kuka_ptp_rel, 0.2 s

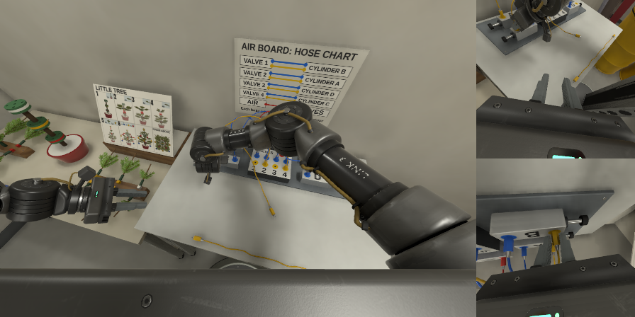R joints 81 -17 -112 72 -68 -48 -1, 589 97 70, 71 1 -70, -1 100 0, 17. L joints 97 93 -122 139 -28 9 59, 329 287 181, 26 -75 -61, -94 -33 1, 28. Torso joints 783. Base. Head 0 53. Camera 125 1 650, 61 0 -80, 0 -100 0

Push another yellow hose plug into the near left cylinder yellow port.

R: PTP_REL {A1 -0.01, A2 0.02, A3 -0.05, A4 -0.17, A5 0.23, A6 0.14, A7 -0.24}
R: GRIP(28.5)
L: PTP_REL {A1 -0.01, A2 -0.16, A3 -0.02, A4 -0.12, A5 0.06, A6 0.01, A7 0.06}
